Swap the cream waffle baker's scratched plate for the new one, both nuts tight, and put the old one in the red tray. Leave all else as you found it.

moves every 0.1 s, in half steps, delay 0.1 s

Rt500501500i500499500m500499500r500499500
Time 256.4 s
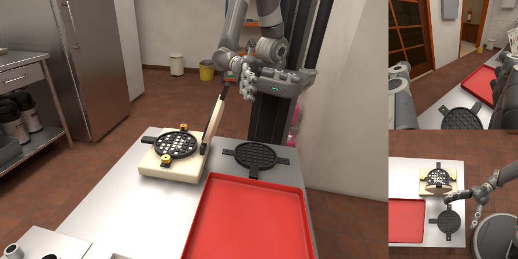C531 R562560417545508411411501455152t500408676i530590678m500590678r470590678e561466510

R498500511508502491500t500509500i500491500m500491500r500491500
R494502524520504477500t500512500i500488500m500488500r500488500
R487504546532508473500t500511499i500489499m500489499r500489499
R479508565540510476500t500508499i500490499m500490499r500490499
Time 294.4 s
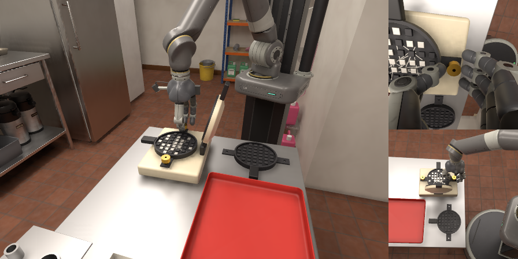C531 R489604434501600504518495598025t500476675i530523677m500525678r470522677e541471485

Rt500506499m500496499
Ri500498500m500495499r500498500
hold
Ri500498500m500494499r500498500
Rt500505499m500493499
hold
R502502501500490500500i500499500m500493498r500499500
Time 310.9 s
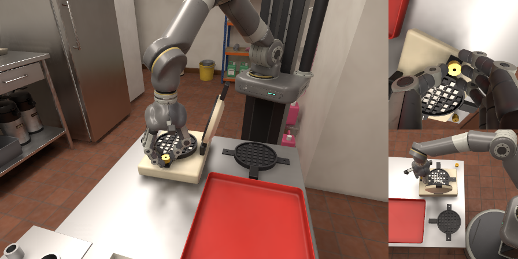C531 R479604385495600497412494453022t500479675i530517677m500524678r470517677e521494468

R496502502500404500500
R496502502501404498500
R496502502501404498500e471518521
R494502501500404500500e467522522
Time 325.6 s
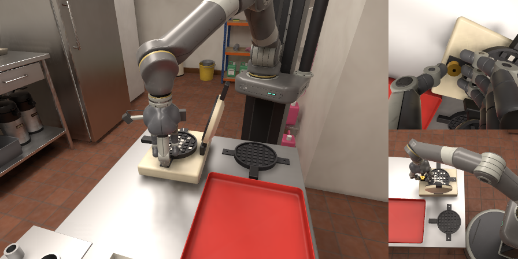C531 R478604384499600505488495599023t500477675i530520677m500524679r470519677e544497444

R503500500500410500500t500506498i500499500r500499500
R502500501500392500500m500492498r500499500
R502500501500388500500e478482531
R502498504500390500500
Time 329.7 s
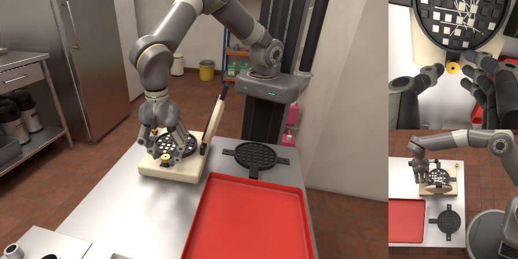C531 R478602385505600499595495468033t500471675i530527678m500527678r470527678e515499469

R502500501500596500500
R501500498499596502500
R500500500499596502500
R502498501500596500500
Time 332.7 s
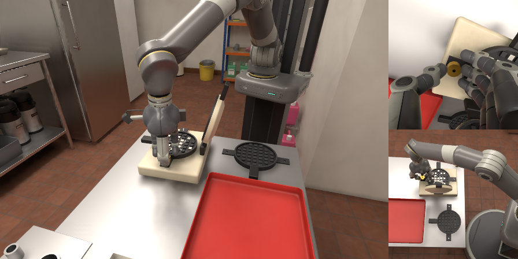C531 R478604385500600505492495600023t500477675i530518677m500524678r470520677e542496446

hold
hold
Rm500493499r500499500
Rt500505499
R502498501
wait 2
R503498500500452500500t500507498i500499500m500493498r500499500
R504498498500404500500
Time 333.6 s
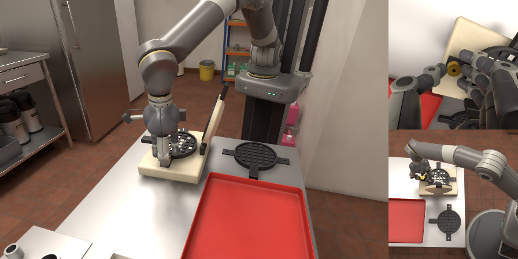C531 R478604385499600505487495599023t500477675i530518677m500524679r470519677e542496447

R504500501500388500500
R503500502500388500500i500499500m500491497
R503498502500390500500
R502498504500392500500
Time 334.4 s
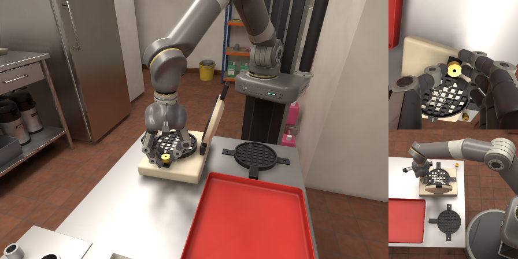C531 R479604385494600499403494475023t500478675i530517677m500524679r470518677e534490458

R498500503500400500500e467502530
R498500503500402500500
R498498503501404498500
R496500502501404498500
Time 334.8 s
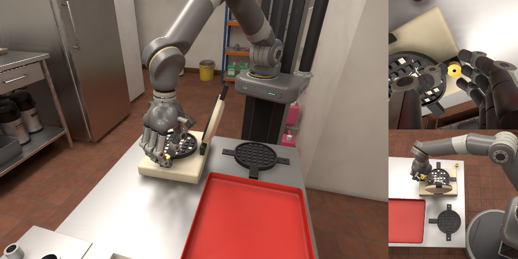C531 R478604385497600496448495415023t500478675i530517677m500524679r470518677e527491464

R496500502500404500500
R497500500500404500500
R496500499500404500500
R496500499500402500500
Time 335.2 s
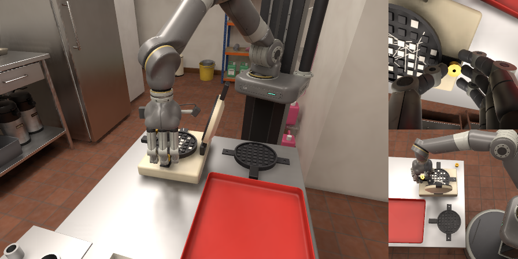C531 R478604386501600495529495404023t500478675i530517677m500524679r470518677e521494468

R497500498500402500500
R498500496500402500500
R498500496500402500500
R500500497500404500500e471526508
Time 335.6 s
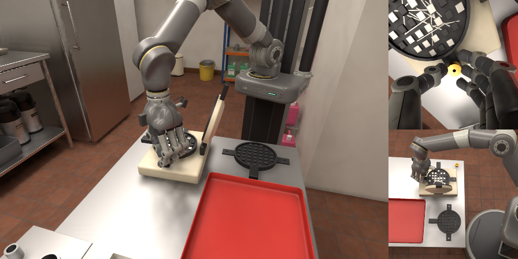C531 R477604386504600497582495443023t500478675i530517677m500524679r470518677e516498469

R501500496502404501500e467530510
R501502496502402501500e459542516
R502500497501400498500e449556523
R502500497501400498500r500499500e447564525
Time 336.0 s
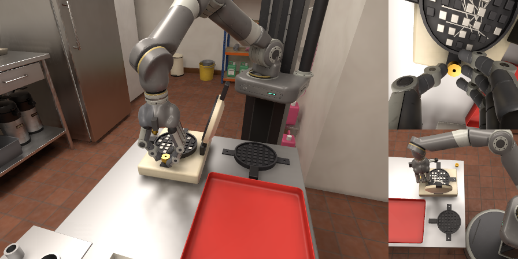C531 R477604385504600501599496515023t500478675i530517677m500524679r470518677e507507473

R502500497500428500500t500503499m500496499e464548517
R504500498500470500500t500499500m500501500r500501500
Rt500498500i500502500m500501500r500502500
R501500498500500500500t500497500i500504500m500503500r500504500
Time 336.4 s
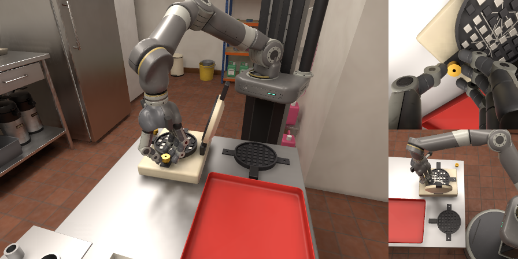C531 R477604385504600503583495555025t500476676i530517677m500525679r470518677e502513475

Rt500497500i500505500m500504500r500505500
R500500500500500500500t500496500i500507501r500506501
Rt500496500i500506501m500501500r500505501
Ri500505501m500499499r500504501
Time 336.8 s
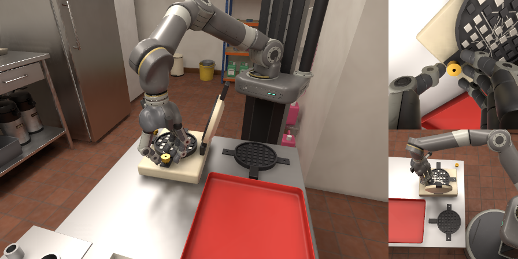C531 R478604385504600503583495555033t500472676i530524678m500529679r470524677e502513475

hold
Ri500502500r500502500
R502496501500528500500e512480497
R503492502500570500500r500501500e537448486
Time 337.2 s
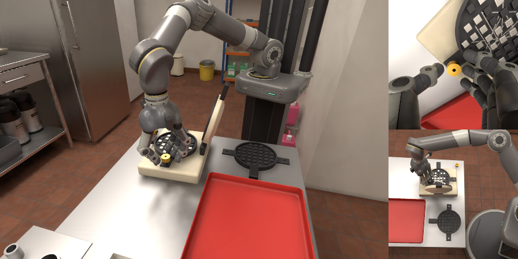C531 R478603385504600502591495541033t500471676i530527678m500527678r470527678e503511475

R503490502500594500500e557432476
R502492501500600500500e562438470
R500496500500600500500e546458480
R499498502499598502500
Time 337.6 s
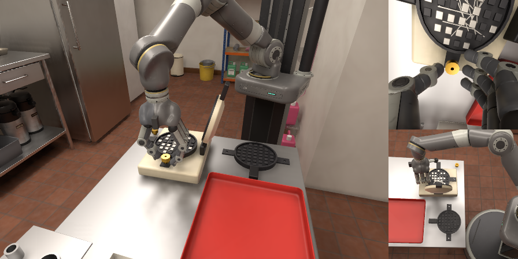C531 R478602385504600498594495465033t500471676i530527678m500527678r470527678e515499469

R499500502500598500500
R500500500498598499500
R501500498500596500500
R502498501500598500500
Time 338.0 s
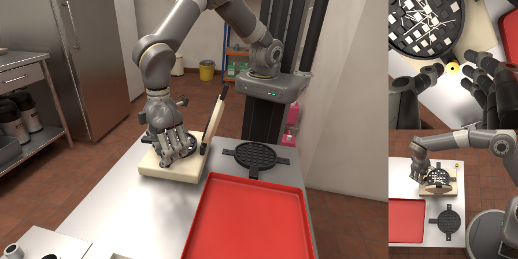C531 R478602385503600496552495415033t500471676i530527678m500527678r470527678e519495468

R502498501500598500500
R499500502500598500500
R500500500499598502500
R503500500500598500500
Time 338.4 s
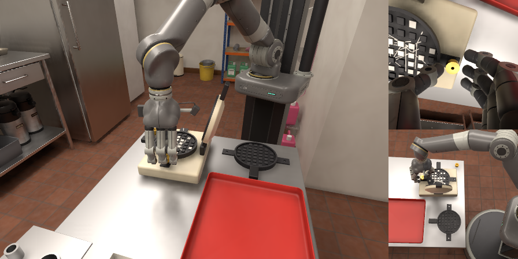C531 R478602385498600495469495405033t500471676i530527678m500527678r470527678e525491465

R503498500500598500500
R500500500500598500500
R500500500500600500500
R498500499499602502500
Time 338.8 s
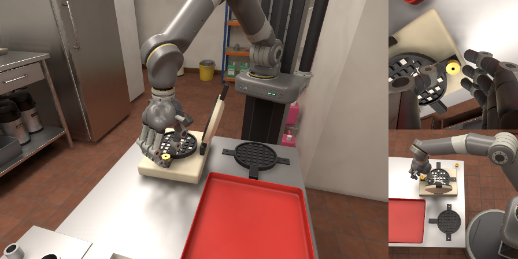C531 R478602385496600497416495445033t500471676i530527678m500527678r470527678e532490460

R500500500499602502500e522500479
R501500498500602500500
R500500500500604500500
R501500498500608500500
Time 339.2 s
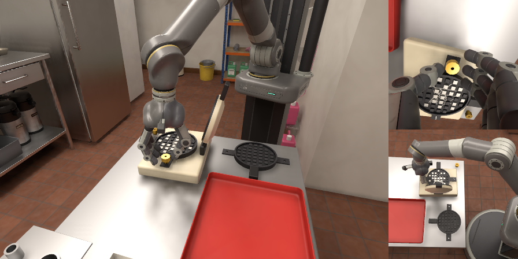C531 R478602385495600501406495533033t500471676i530527678m500527678r470527678e537491455

R500500500500608500500
R500500500500606500500
R500500500500608500500
R500500500500608500500
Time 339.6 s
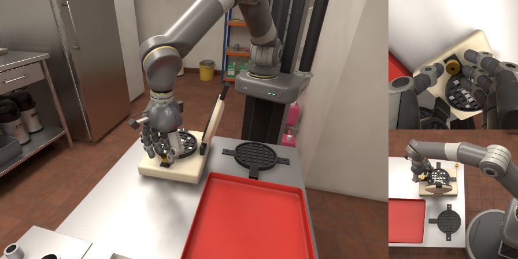C531 R478602385498600504462495592033t500471676i530527678m500527678r470527678e541494449

R500500500500608500500e512512481
R500500500500608500500
R500500500500606500500
R500502497500606500500
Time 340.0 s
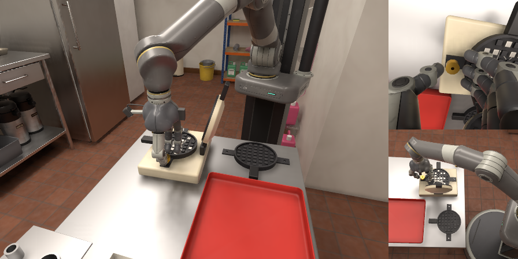C531 R478602385502600504533495594033t500471676i530527678m500527678r470527678e544497444

R498506499500608500500
R497512500500596500500t500505500i500495500m500495500r500496500
R497508500500556500500
Rr500496500
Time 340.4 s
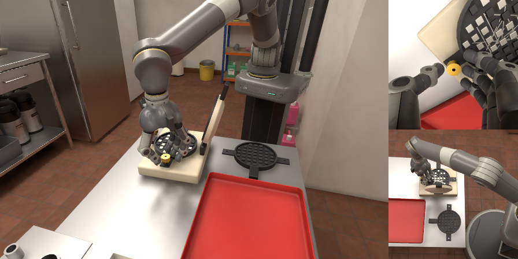C531 R478604385504600502584495553028t500474676i530524678m500525678r470524678e547499440

Rt500504500i500496500m500501500r500496500
Rt500501500i500499500m500499500r500501500
Rt500504499m500497499r500500499
Ri500500499m500496499
Rt500505499i500498500m500495499r500498500
Ri500498500m500495499
Ri500498500
Rt500505499m500494499r500498500
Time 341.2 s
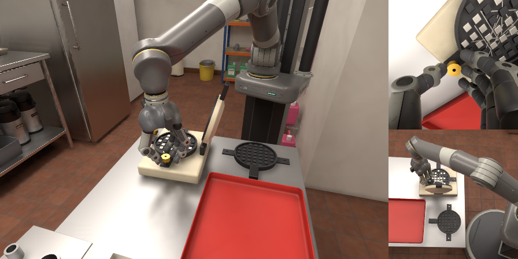C531 R477604385504600502584495553024t500477676i530520678m500524678r470521677e547499440

R500500500500490500500i500498500r500498500
R501500498502450501500t500505498
R501500498502410501500t500506498m500493498r500498500
R501500498500394500500i500498499m500492498e478488521
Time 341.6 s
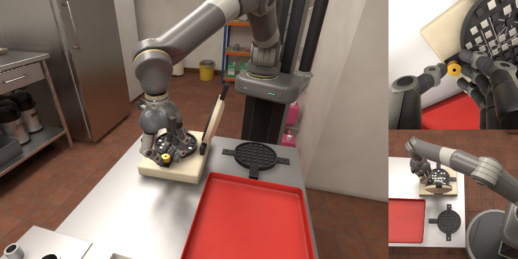C531 R478604384502600504559495580023t500478676i530518678m500524679r470519677e546499442

R501500498500392500500t500507498
R502500501500392500500t500506498
R503500500500394500500
R502500501500394500500
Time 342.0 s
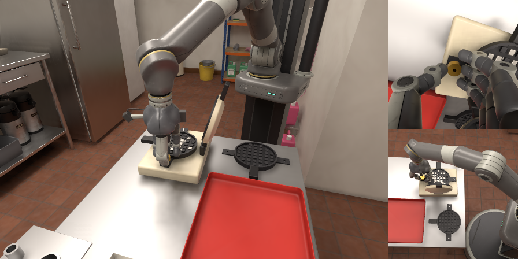C531 R478604384498600505480495598023t500478676i530517677m500525679r470518677e542496446

R502500501500392500500t500504498m500493498
R502500501500392500500t500504499i500501500
R500500503500394500500
R500500503501394498500t500505499m500492498
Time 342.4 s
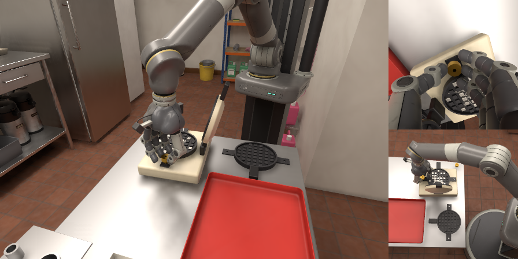C531 R478604385495600503414494551023t500478676i530517677m500524679r470518677e539492452

R500500503501394498500t500506498i500499500m500492498
R499500502500394500500e471492533
R499500502498396499500
R499500502498398499500
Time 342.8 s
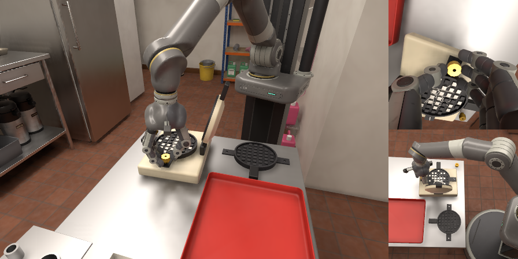C531 R478604385495600498404494472023t500478676i530517677m500524679r470518677e533490459

R499500502500400500500t500505498i500501500
R499500502501400498500m500493498
R497502500501402498500
R499502502500404500500
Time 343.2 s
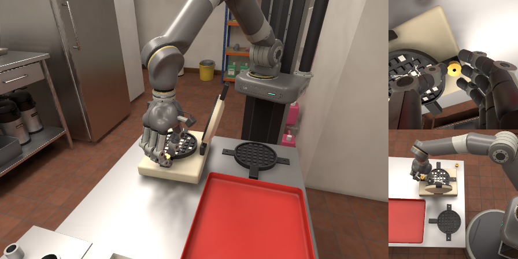C531 R478604385498600495460495408023t500478675i530517677m500524679r470518677e527491464

R499502502500402500500m500492498
R497500500500402500500t500506498i500499500m500491498r500499500
R498500499500402500500
R498502499501402498500e464524517
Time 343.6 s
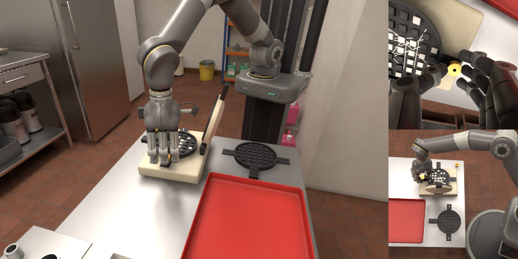C531 R478604386501600495526495404023t500478675i530517677m500524679r470518677e521493468

R498502499500404500500
R498502499500414500500t500504499m500494498
R501500498502448501500t500501500m500498500
Rt500499500i500501500m500501500r500501500
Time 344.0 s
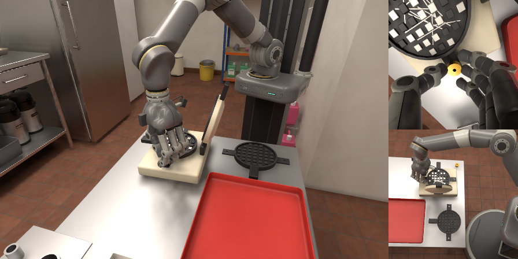C531 R477604385503600497576495435023t500477676i530517677m500524679r470517677e516497470

Rt500498500i500503500m500502500r500503500
Rt500497500i500504500m500504500r500504500
Rt500496500i500506500m500505500r500506500
Rt500494500i500507501m500502500r500507501
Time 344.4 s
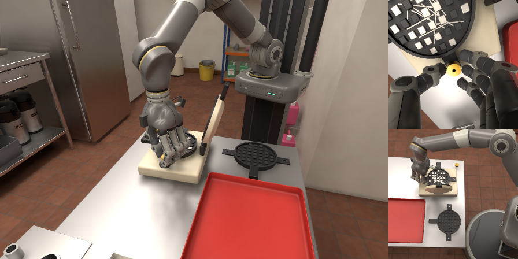C531 R478604385503600497576495435030t500474676i530520677m500528679r470521677e516497469

Rt500496500i500506501m500500499
Rt500498500i500504501
Rm500499499r500502500
hold
R500502500i500501500
R500504500t500505500i500496500m500495500r500495500
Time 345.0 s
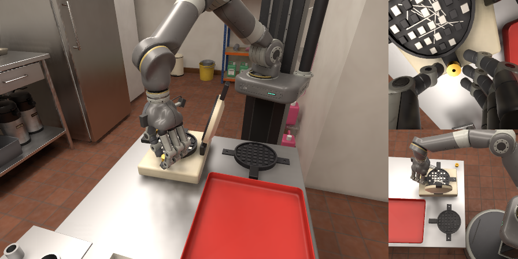C531 R478604385503600497576495435033t500471676i530526678m500527678r470527678e516497469

R500504500r500495500
Rt500505500i500496500m500495500r500495500
Rt500501500i500500501m500499500r500499500
Rt500503499i500499500m500498500r500499500
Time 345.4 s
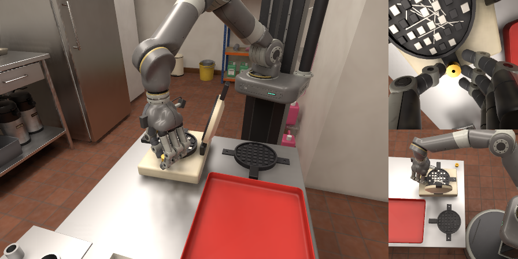C531 R478604385503600497576495435025t500475676i530523678m500524678r470522678e516498469

Rt500506498i500498499m500497499r500498499
R500498500t500507498i500497499m500496499
R500496500t500506498r500498499
R500490500t500506498i500497499m500494498r500497499
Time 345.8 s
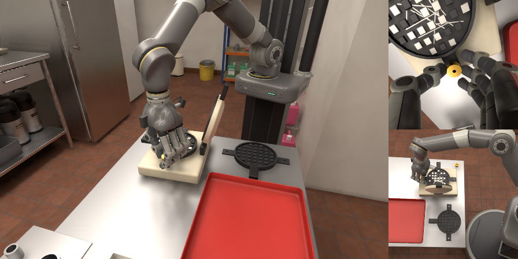C531 R478604385503600497576495435023t500477675i530521677m500524679r470520677e516498469

R500484500m500493498
R500482500r500498500
Ri500499500
R500496500
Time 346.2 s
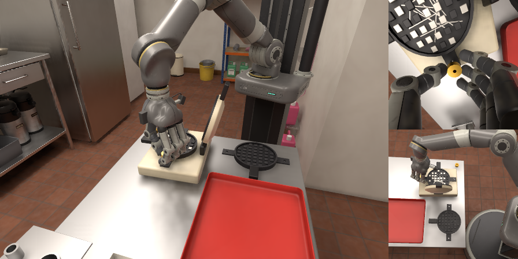C531 R478601385503600497576495435023t500478675i530519677m500524679r470518677e517496470

hold
hold
R498488496500524500500
R494478488500552500500
R489484476500574500500e509504482
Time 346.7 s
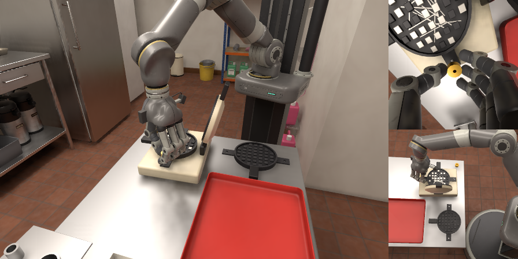C531 R477599384503600496562495422023t500478675i530518677m500524679r470518677e518496469

R483498469500590500500
R482506465498596499500
R482508465500596500500
R483512466500596500500
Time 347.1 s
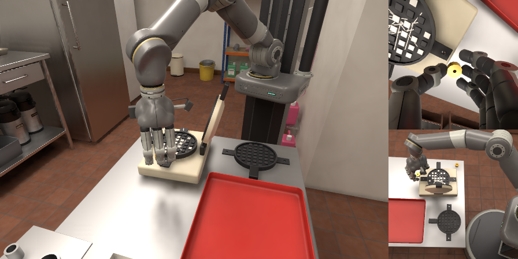C531 R473599376500600495494496400023t500478675i530518677m500524679r470518677e521500461

R485518468499596502500
R487524472499598502500
R490528477499598502500
R491534485500596500500t500505499m500492498
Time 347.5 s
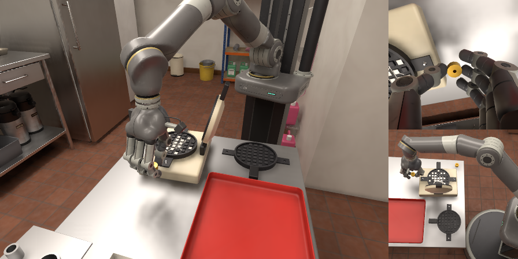C531 R470604370497600497427495432023t500478675i530518677m500524679r470518677e524506451

R492538494500592500500
R493540499499580502500e504520482
R496538502499562502500e500516487
R498538503500534500500e497516490
